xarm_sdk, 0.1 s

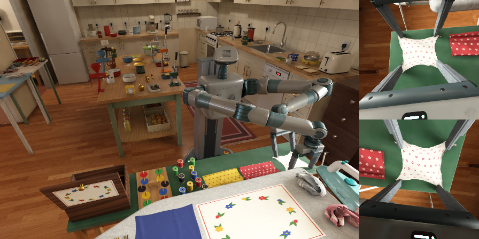R 688 177 813, 0 0 -100, 8 100 0, 121. L 561 183 817, 45 2 -89, 5 -100 0, 118. Base. Camera 1226 -654 1633, -81 23 -54, 29 96 -3
right.set_servo_cartesian([688.4, 177.4, 813.1, -180.0, -0.1, 175.6])
right.set_gripper_position(801)
left.set_servo_cartesian([561.1, 183.3, 817.1, 180.0, -27.0, 2.6])
left.set_gripper_position(781)
base.move(0.0, 0.0, 0.0)

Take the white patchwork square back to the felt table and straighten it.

right.set_servo_cartesian([690.2, 177.5, 806.1, -180.3, 0.2, 175.9])
right.set_gripper_position(805)
left.set_servo_cartesian([551.9, 184.3, 806.3, 179.5, -24.3, 3.2])
left.set_gripper_position(786)
base.move(-0.1, 0.0, 0.0)
